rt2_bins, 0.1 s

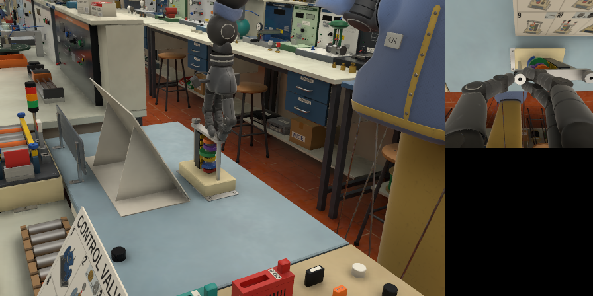R 667 -145 186, -1 0 -100, -8 -100 0, 13, tips 0 -19 176, 15 16 178, -15 16 178. Base. Camera 1208 800 567, -47 -80 -37, -87 49 3

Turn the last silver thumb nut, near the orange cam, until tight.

0 128 128 128 128 127 90 254 128 128 128 128 128 128 128 128 128 128 128 128
